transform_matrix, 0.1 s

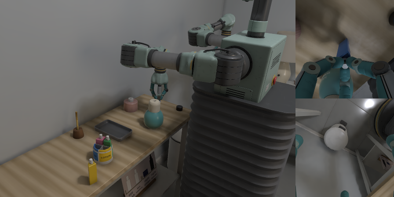R 326 -560 229, 0 0 -100, 0 100 0, 142, tips 0 -82 147, 71 41 147, -71 41 147. L 447 -11 101, 0 0 -100, -41 -91 0, 5, tips 0 11 145, 9 -5 145, -9 -5 145. Base. Camera -203 1010 657, 52 -74 -42, -81 -59 4
right matrix: -1.000 0.000 -0.004 0.326 0.000 1.000 0.001 -0.560 0.004 0.001 -1.000 0.229; gripper: 0.142; thumb: 0.000 -0.082 0.147; index: 0.071 0.041 0.147; middle: -0.071 0.041 0.147
left matrix: 0.910 -0.414 -0.003 0.447 -0.414 -0.910 -0.001 -0.011 -0.002 0.003 -1.000 0.101; gripper: 0.005; thumb: 0.000 0.011 0.145; index: 0.009 -0.005 0.145; middle: -0.009 -0.005 0.145
base: 0.000 0.000 0.000

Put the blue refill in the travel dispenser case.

left matrix: 0.910 -0.414 -0.003 0.447 -0.414 -0.910 -0.001 -0.011 -0.002 0.003 -1.000 0.107; gripper: 0.000; thumb: 0.000 -0.003 0.137; index: -0.008 0.005 0.134; middle: 0.008 0.005 0.133
